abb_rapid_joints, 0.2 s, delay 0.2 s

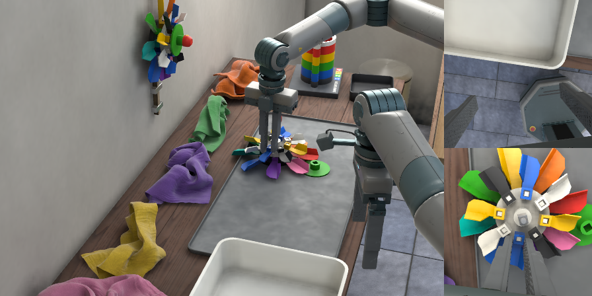R joints 100 51 -110 92 -84 77 154, 643 -372 66, 0 0 -100, -91 42 0, 18. L joints 100 49 -80 122 -75 101 -105, 492 232 227, 0 0 -100, 0 -100 0, 128. Torso joints 622. Camera 720 1313 1048, 2 -86 -51, -100 -3 0
T_ROB_R: MoveAbsJ [100.0,50.9,-110.2,91.6,-84.1,77.4,153.7], vmax, fine, tool0;
T_ROB_R: g_MoveTo 18.0;
T_ROB_L: MoveAbsJ [99.9,48.8,-80.2,121.6,-75.3,101.1,-105.2], vmax, fine, tool0;
T_ROB_L: g_MoveTo 128.0;
Set_torso [621.5];

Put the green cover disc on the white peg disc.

T_ROB_R: MoveAbsJ [101.6,51.6,-109.6,93.0,-83.4,79.2,151.9], vmax, fine, tool0;
